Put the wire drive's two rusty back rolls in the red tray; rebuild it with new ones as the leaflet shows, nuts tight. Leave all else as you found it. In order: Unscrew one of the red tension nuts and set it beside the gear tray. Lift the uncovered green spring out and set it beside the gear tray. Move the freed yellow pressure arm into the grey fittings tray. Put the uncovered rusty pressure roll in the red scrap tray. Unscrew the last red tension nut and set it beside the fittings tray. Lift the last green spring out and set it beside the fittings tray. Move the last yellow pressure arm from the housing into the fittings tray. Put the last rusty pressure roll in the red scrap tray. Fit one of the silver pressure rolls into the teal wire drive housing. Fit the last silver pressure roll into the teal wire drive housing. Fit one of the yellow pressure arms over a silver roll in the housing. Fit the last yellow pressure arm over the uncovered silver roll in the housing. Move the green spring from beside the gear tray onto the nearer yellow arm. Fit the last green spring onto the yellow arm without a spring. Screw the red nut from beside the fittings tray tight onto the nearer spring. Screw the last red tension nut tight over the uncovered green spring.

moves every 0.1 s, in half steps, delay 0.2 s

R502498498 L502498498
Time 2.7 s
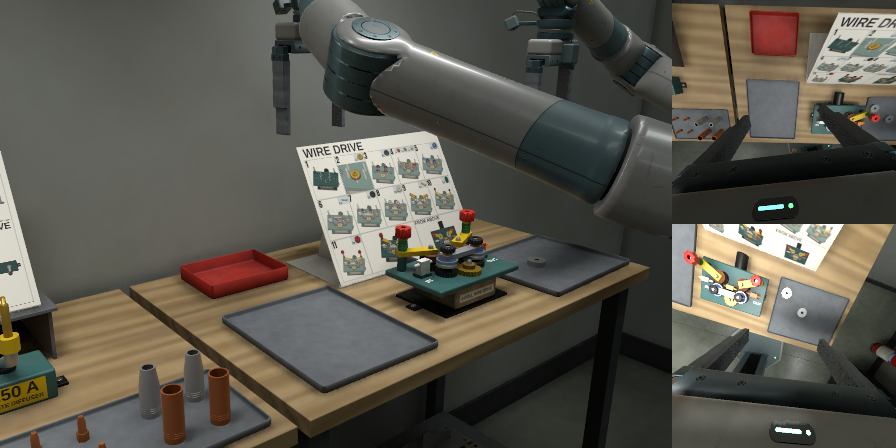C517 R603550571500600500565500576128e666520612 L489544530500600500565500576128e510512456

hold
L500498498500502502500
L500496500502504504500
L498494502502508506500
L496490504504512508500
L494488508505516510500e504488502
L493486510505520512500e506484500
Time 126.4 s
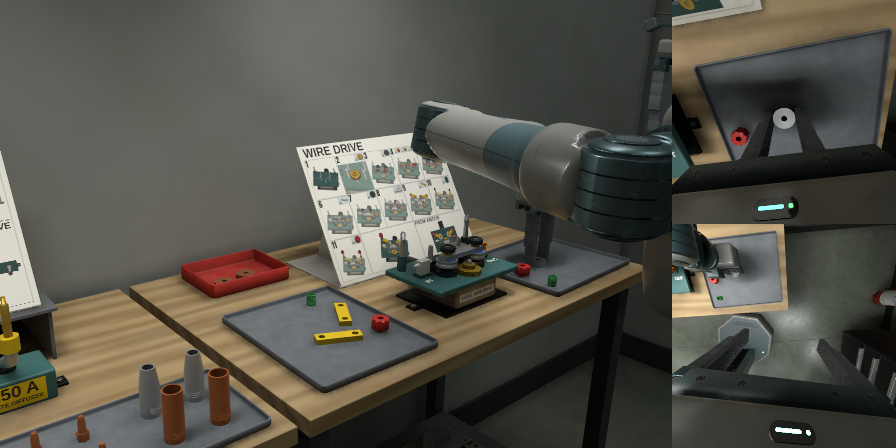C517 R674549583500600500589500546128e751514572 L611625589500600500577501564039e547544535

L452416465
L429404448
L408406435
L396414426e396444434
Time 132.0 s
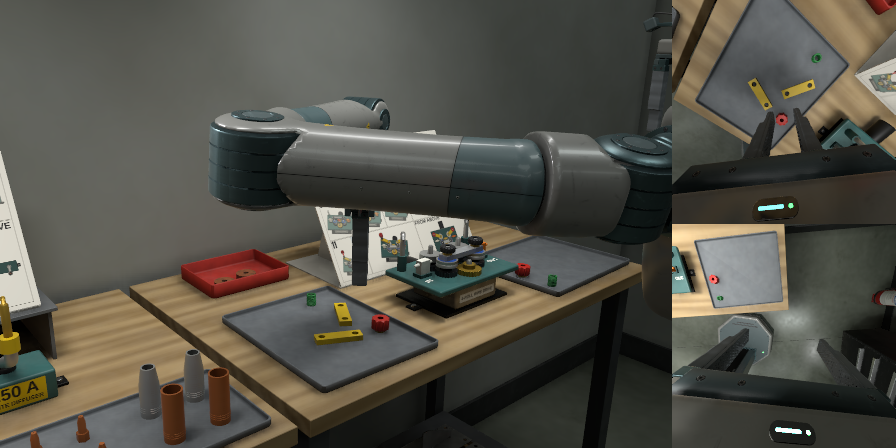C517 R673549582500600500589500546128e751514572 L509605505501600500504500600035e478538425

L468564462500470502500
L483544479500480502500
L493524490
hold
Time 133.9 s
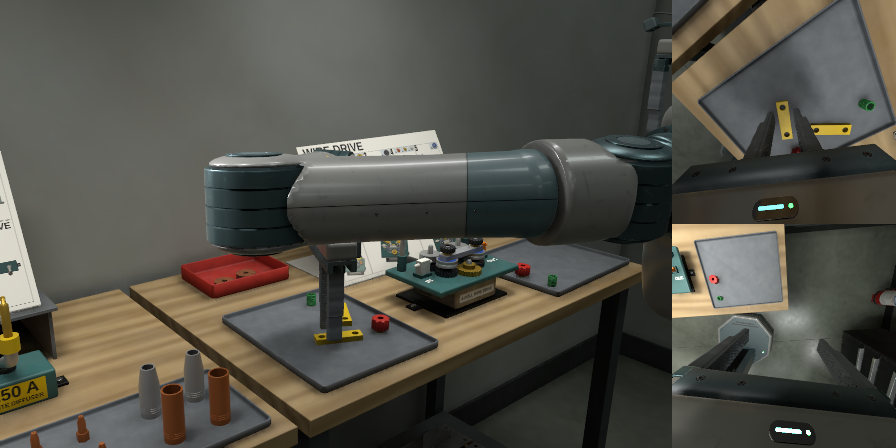C517 R673549582500600500589500546128e751514572 L498622494500600500474500597034e480545411

L502516498
L502508498500500500466
hold
hold
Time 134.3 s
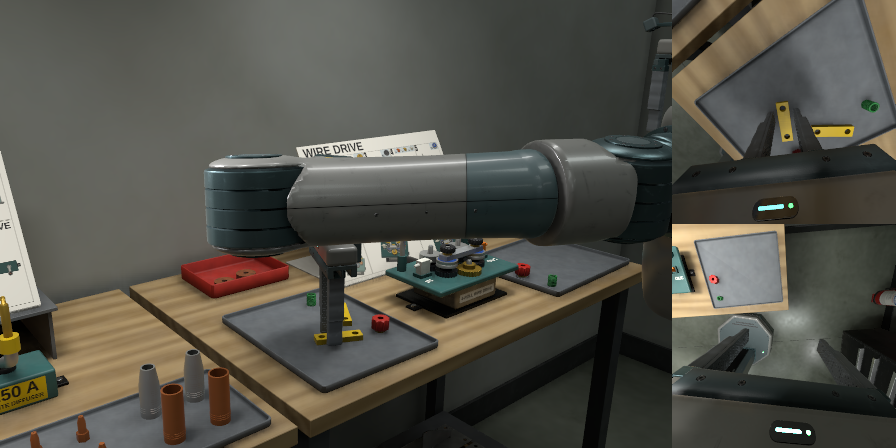C517 R673549582500600500589500546128e751514572 L498624494500600500474500597034e479545412

hold
L502494500
L509468510e499486512
L517436521e496476526
L537408546e489464553
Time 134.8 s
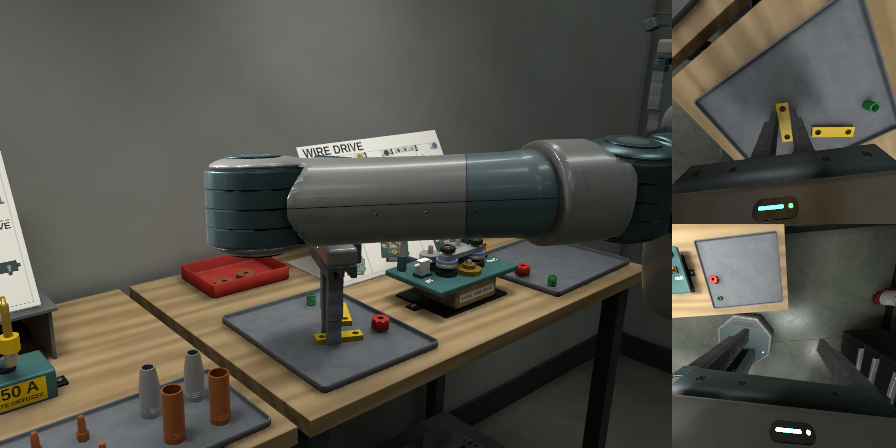C517 R673549582500600500589500546128e751514572 L499624494500600500474500597021e479545412

L554394567e489456589
L569392586
L578398598
L584406605
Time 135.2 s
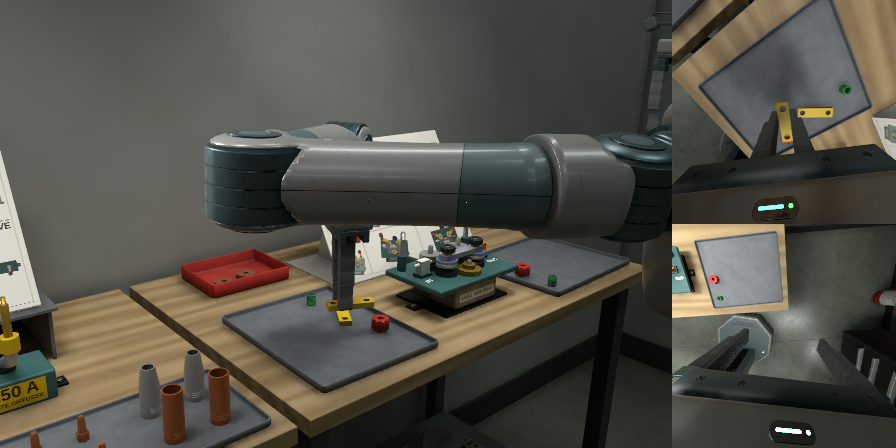C517 R673549582500600500589500546128e751514572 L505610502500600500474500597021e478540419

L588416609
L593426613
L593436613e531446648
L588452609e536454638
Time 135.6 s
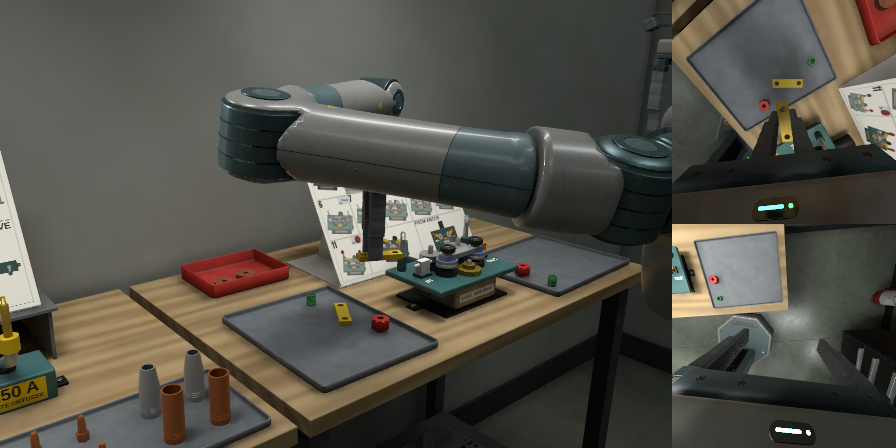C517 R673549583500600500589500546128e751514572 L518595519499600499474501597021e478532441

L580468598e539466624
L560494573e529488590
L539512546e519500559
L519516523
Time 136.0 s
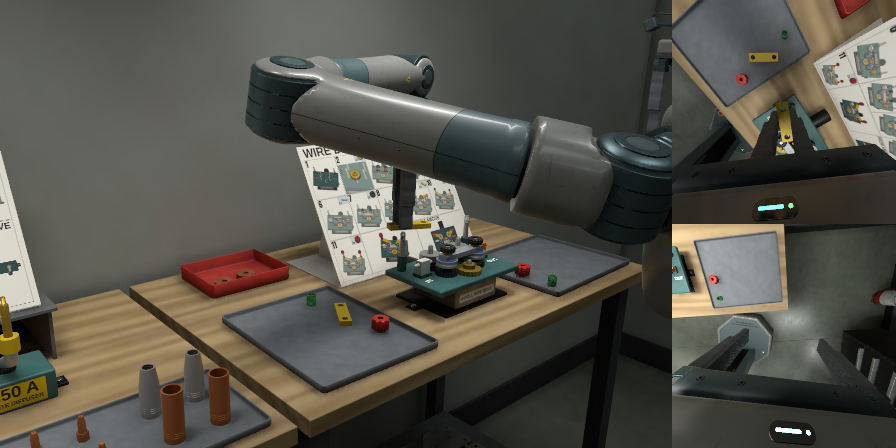C517 R674549583500600500589500546128e751514572 L532588537499600499474501597021e484524465

hold
hold
hold
hold
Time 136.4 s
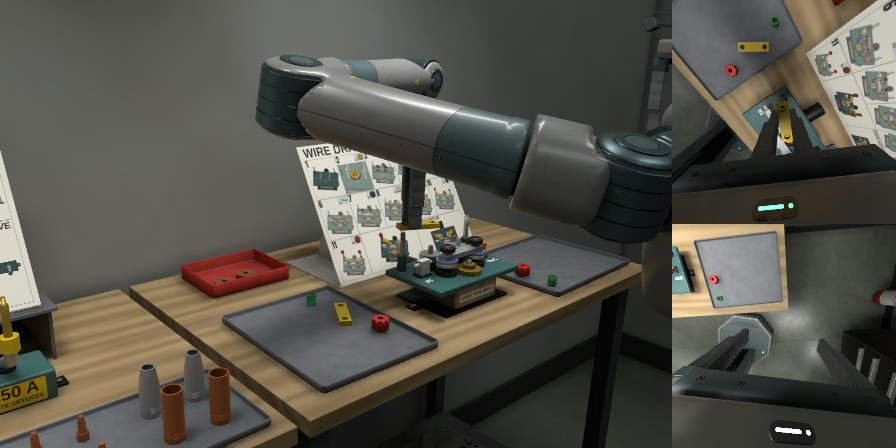C517 R674549583500600500589500546128e751514572 L535590541500600500474500597021e486524472

hold
hold
L498500496
hold
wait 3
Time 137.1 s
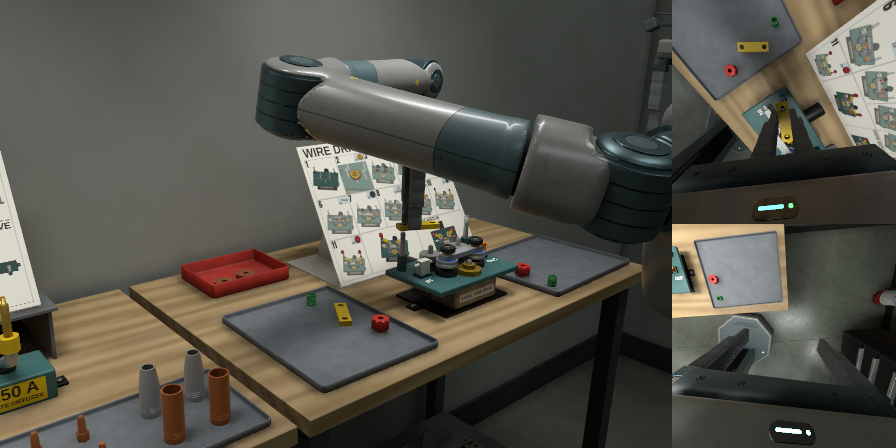C517 R674549583500600500589500546128e751514572 L535590541500600500474500597021e486524472

hold
L500502496
L500514496
L500526496
L500544498
L500556498
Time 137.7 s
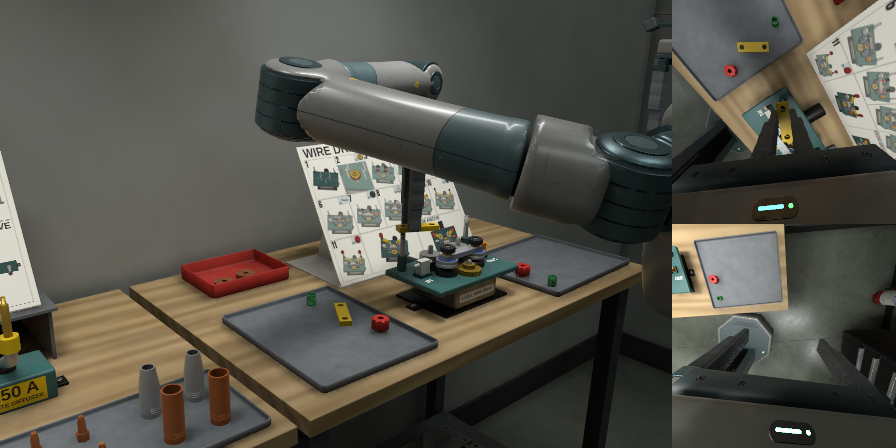C517 R674549583500600500589500546128e751514572 L535592541500600500474500597021e486524472

L500558498
L500548498
L500532498
hold
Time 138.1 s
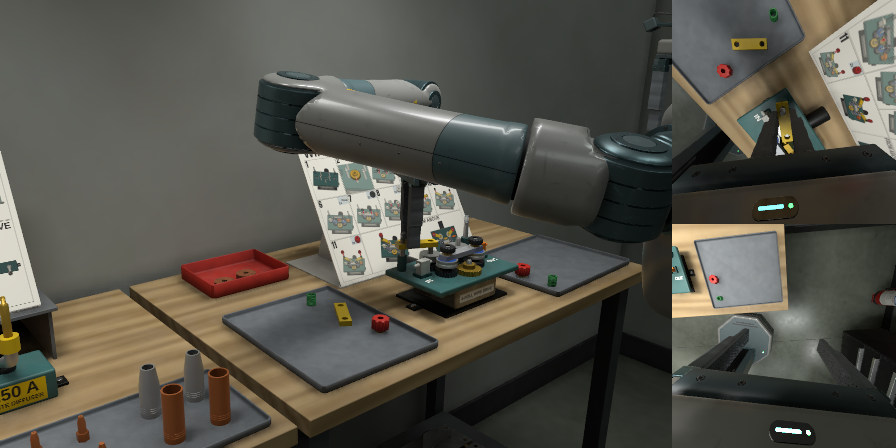C517 R674549583500600500589500546128e751514572 L535600541500600499474501597021e485529472

hold
hold
hold
L500502496500500500514
L500502496500500500511
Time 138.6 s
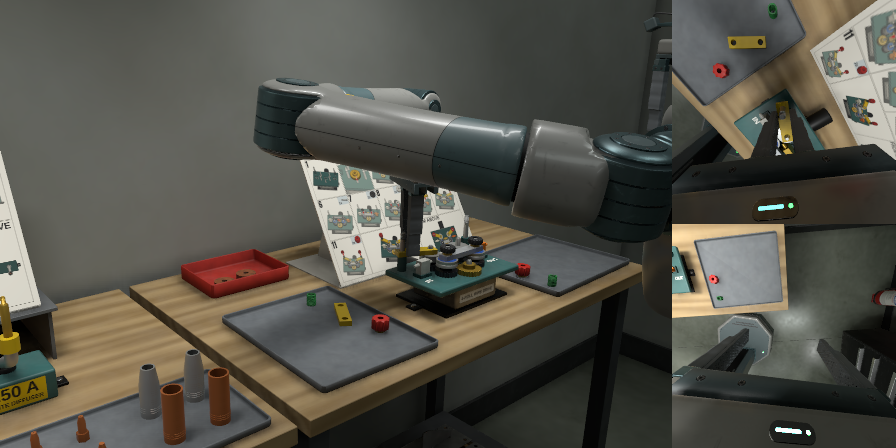C517 R674549582500600500589500546128e751514572 L535603541500600500474500597021e485531473

hold
hold
L502492498
L502466498
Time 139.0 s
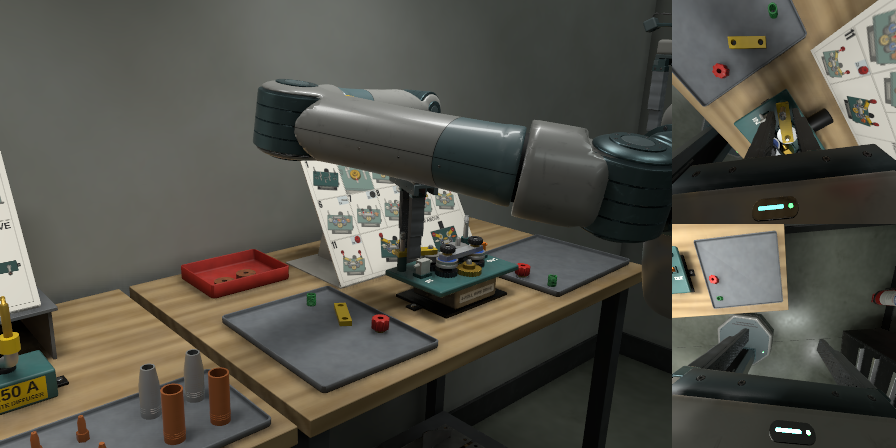C517 R674549583500600500589500546128e751514572 L535604541500600500474500597032e485531473

L500438498500502500500
L494420494500512498500e503460490
L481420485500526500500
L452438467500554500500
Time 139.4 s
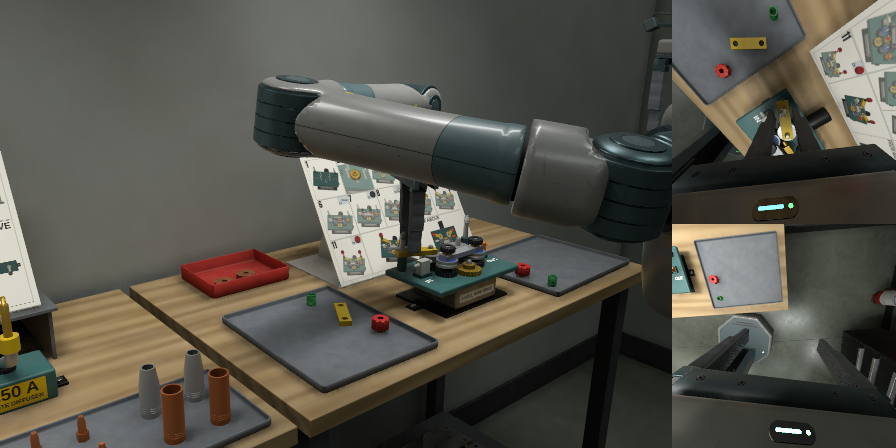C517 R674549583500600500589500546128e751514572 L535599541500600500475500597032e485529472

L423464448500580500504
L400498436500598500500
L394526432500606500497e470538400
L400552434500608500500e474546403
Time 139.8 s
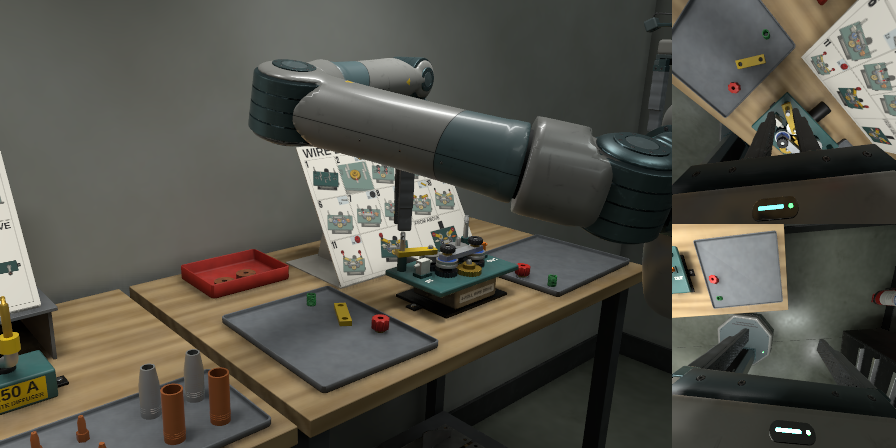C517 R674549583500600500589500546128e751514572 L529589537500600500500500600036e484526465

L410574439500610500500e481548415
L425592450500610500500
L440606459500610502500
L456610468500604502500
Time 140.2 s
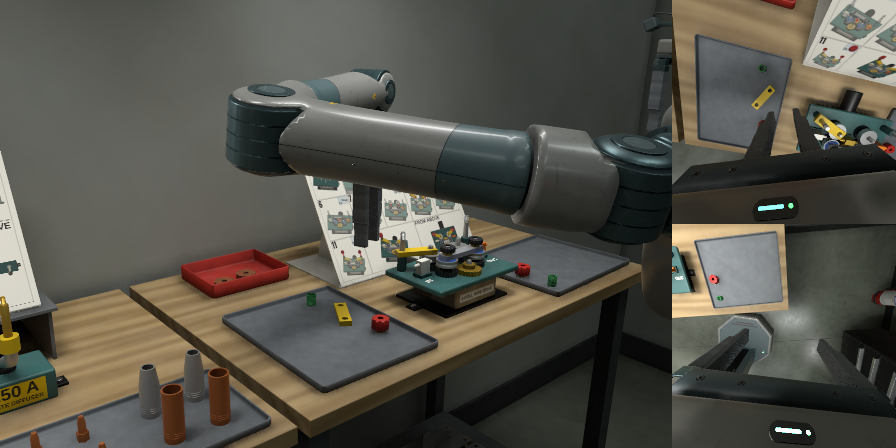C517 R673549582500600500589500546128e751514572 L512596527501600500557500582033e479533448

L473606478500594502500
L485588487500574502500
L494566494500554500500
L498538496500532500500
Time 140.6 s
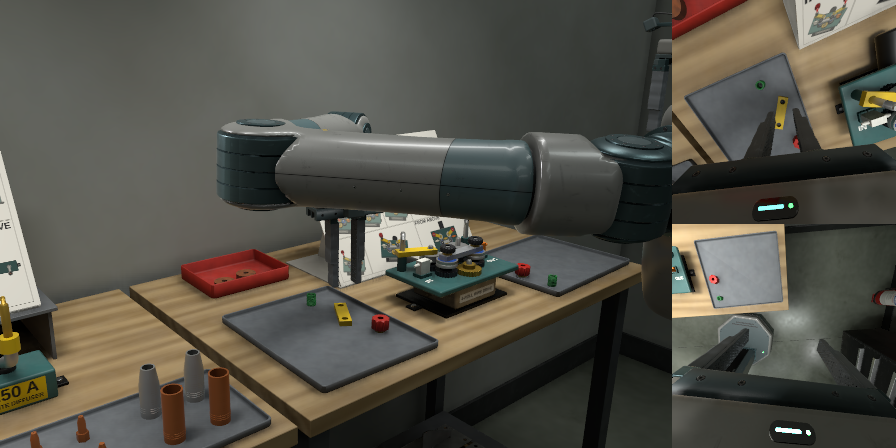C517 R673549582500600500589500546128e751514572 L504613521501600500593500536033e477541440

hold
L502504498
hold
hold
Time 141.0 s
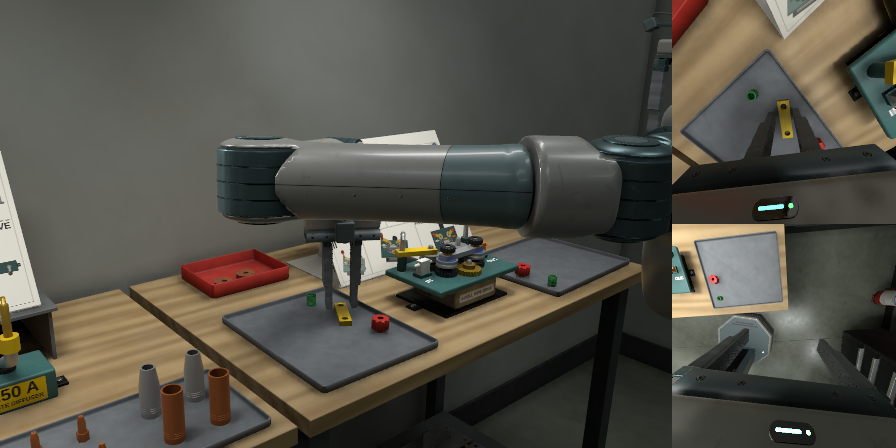C517 R673549583500600500589500546128e751514572 L503622521500600499599500513033e477545440

hold
hold
L502498500
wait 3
L502508500
L504516500
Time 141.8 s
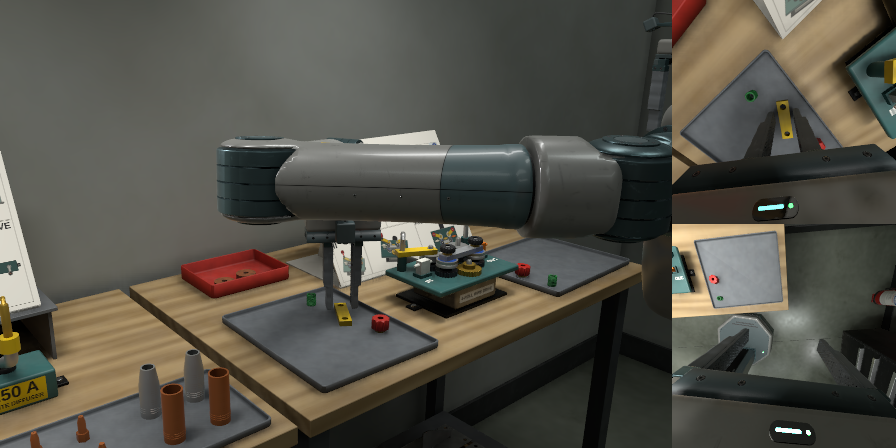C517 R673549583500600500589500546128e751514572 L503622521500600499599500513033e477545440

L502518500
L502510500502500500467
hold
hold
